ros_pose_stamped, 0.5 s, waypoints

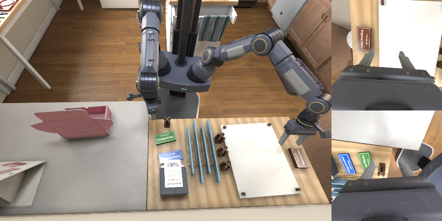R 499 -74 135, -1 -1 -100, -90 -44 2, 69. L 513 592 121, 34 6 -94, 21 -98 1, 72. Base. Camera 895 69 839, -51 -9 -86, -21 98 2
right_pose: {position: {x: 0.4991, y: -0.0742, z: 0.1348}, orientation: {x: 0.849, y: -0.528, z: -0.002, w: 0.010}}
right_gripper: {position: 0.0690}
left_pose: {position: {x: 0.5133, y: 0.5922, z: 0.1206}, orientation: {x: -0.979, y: -0.103, z: -0.173, w: 0.012}}
left_gripper: {position: 0.0723}
base: {forward: 0.0000, left: 0.0000, turn_left: 0.000}

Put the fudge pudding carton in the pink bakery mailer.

right_pose: {position: {x: 0.5747, y: 0.0104, z: 0.1032}, orientation: {x: 0.847, y: -0.532, z: -0.001, w: 0.002}}
left_pose: {position: {x: 0.5255, y: 0.6961, z: 0.0799}, orientation: {x: -0.980, y: -0.096, z: -0.173, w: 0.018}}
base: {forward: 0.0000, left: -0.0001, turn_left: 0.000}
